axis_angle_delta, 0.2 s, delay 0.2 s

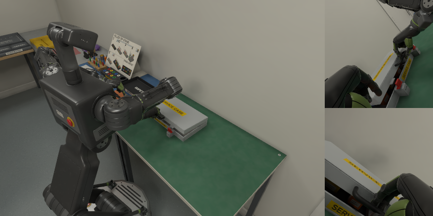R 418 -65 81, 53 -10 -85, 83 -15 53, 5, tips 15 37 124, 24 57 125, 7 57 125, -10 40 66, -21 39 60. L 396 211 126, 22 -45 -86, -36 78 -50, 19, tips 15 -23 124, 15 -70 126, 7 -44 74, -10 -40 66, -21 -39 60. Base. Camera -328 -752 937, 60 51 -62, 63 -78 -2

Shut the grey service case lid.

right position: -0.2 -0.1 -0.7; rotation: -0.96 -0.27 0.03 0.5; gripper: 0.0; thumb: -0.1 0.3 -0.1; index: 0.0 -0.1 0.0; middle: -0.1 -0.2 -0.1; ring: 0.0 0.0 -0.1; little: 0.0 0.0 0.0
left position: 0.0 0.0 0.0; gripper: 1.8; thumb: 0.0 0.0 0.0; index: -0.1 0.0 0.0; middle: 0.0 0.0 -0.1; ring: 0.0 0.0 0.0; little: 0.0 0.0 0.0
base: 0.0 0.0 0.0
